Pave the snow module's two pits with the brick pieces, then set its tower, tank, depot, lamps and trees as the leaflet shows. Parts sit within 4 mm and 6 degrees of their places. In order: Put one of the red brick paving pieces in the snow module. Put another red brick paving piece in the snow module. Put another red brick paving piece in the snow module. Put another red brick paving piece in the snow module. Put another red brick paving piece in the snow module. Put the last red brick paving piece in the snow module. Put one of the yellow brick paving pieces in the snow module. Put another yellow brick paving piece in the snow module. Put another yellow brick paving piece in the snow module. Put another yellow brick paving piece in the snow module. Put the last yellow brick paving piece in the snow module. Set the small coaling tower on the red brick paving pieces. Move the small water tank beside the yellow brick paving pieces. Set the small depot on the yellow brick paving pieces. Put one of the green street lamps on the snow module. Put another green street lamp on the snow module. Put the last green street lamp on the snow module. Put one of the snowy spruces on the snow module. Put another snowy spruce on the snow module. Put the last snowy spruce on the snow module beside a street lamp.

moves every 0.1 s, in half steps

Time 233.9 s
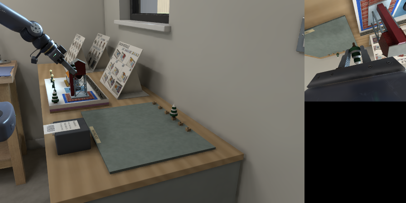C519 R411567532559577526459500591032e327466478

R423536555502500500500
R421544558
R420552560
R417562558502500502500
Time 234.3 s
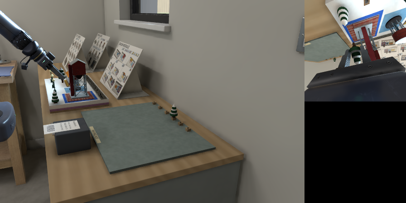C519 R394578544559577526459500591032e332466482

R421572556
R434574547
R450568536
R470554522
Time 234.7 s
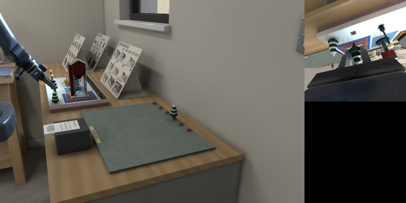C519 R380593553559577525460500592032e338469503

R486540511
R494522503
R500508500
hold
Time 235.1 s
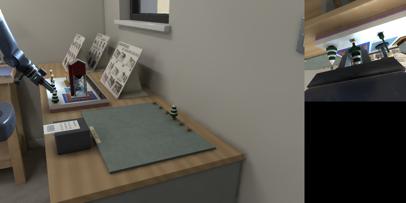C519 R379597554558577526460500591032e339471512

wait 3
R502498498
hold
R501500496
hold
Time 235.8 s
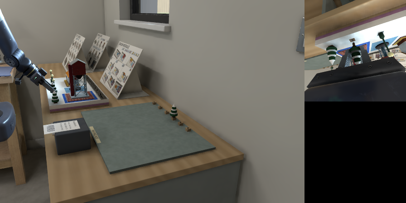C519 R379597554558577526460500591032e339471512

hold
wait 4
R502502498
R500506498
R500508498
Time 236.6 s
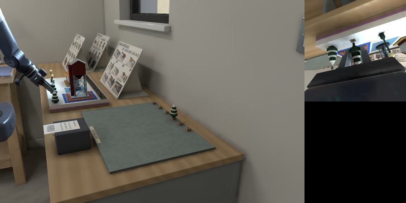C519 R379598553558577526460500591032e339472513

R500508498
R500508498500500502500
R500508498
R502508498
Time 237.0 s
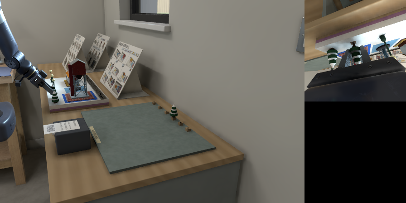C519 R379599553558577526460500592032e340473515

R502508498
R500508498
R500510500
R500508500
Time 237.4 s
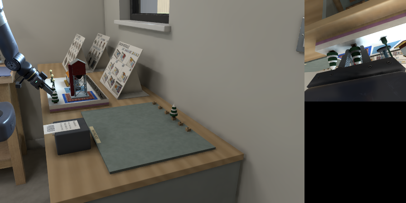C519 R379602553558577526460500592032e341474518

R502506498
R500504498
hold
hold
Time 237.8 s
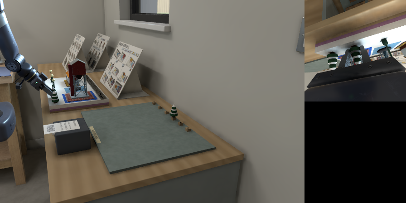C519 R379603553558577526460500592032e341475519

R502500498500500500512
hold
hold
hold
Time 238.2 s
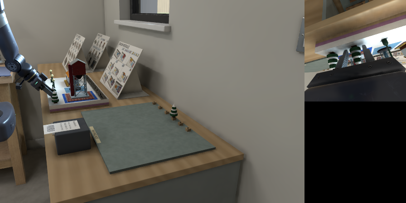C519 R379603553558577526460500592044e341475519

hold
hold
R491486494
R480470490
R477444486
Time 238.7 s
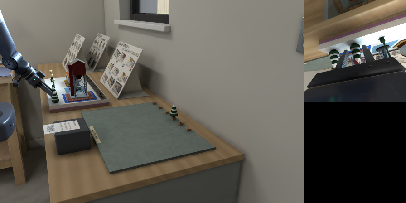C519 R377600552558577526460500592044e339472515

R485422485
R508404486
R530394488498500500500
R548394487498500502500
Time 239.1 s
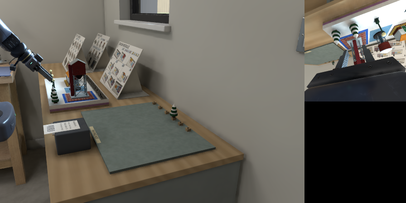C519 R380576550558577526459499591044e333466486

R559398481498500502500
R570410474496500501500
R580420469496500501500
R593432462498500502500
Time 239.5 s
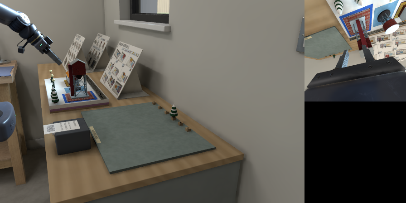C519 R396557544556579526459499591044e324467469

R600448457498500502500
R605466452
R609480451496500501500
R608496449
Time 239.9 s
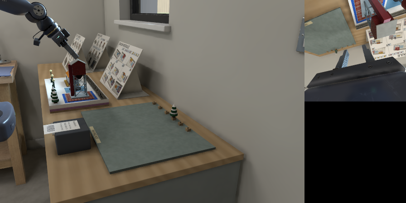C519 R416550536555579525459499591044e323466475

R610508449498500502500
R609518451
R609528451498500500500
R609536451496500501500
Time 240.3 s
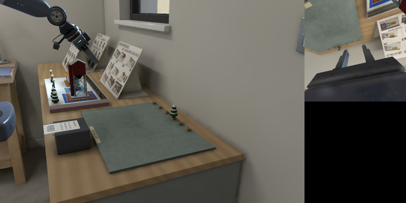C519 R443554523554580525459499591044e338466484

R606540456
R604546458498500502500
R606552457
R605556462
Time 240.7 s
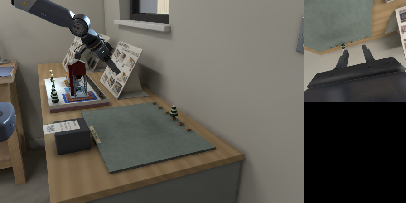C519 R467563514553581524459499591044e361471487

R602558466498500500500
R600560469498500502500
R601562473498500502500
R601564477
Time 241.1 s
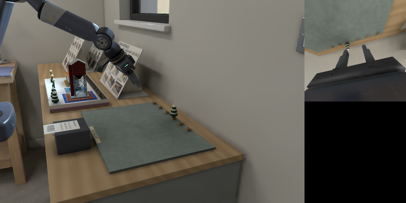C519 R489576507552582524459499591044e383482486

R602566479498500500500
R599566483
R594566490
R581562497498500502500
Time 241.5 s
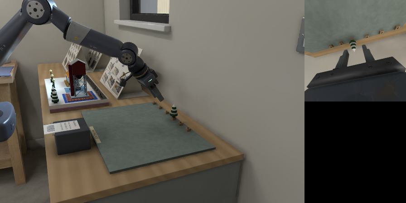C519 R511589504551583523459500591044e403500485

R564552502
R545542504
R527530505
R511518504
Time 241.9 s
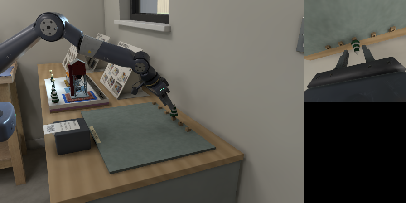C519 R520597504550583523459500591044e412514486

hold
hold
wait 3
R496498501
hold
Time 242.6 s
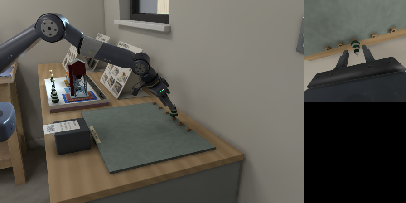C519 R520598505551583523459500591044e412515486

R496498501
hold
hold
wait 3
R505508503
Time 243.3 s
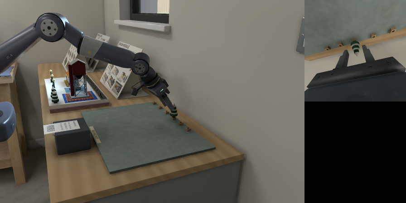C519 R520598505551583523459500591044e412514486

R511518506
R516528507
R518528507
R516526507
